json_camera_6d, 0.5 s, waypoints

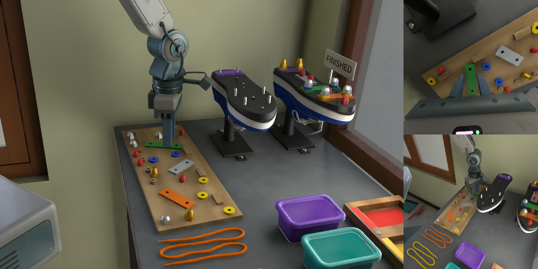R -78 7 963, -2 89 45, -9 45 -89, 31. Base. Camera 1229, 3 -90 -44
{"arm": {"position": [-0.078, 0.007, 0.963], "rotation": [0.996, 0.060, -0.070, -0.090, 0.446, -0.891], "gripper": 0.031}, "base": [0.000, 0.000, 0.000]}

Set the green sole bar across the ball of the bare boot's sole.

{"arm": {"position": [-0.077, 0.018, 0.969], "rotation": [0.997, 0.052, -0.057, -0.074, 0.449, -0.891], "gripper": 0.031}, "base": [0.000, 0.000, -0.001]}
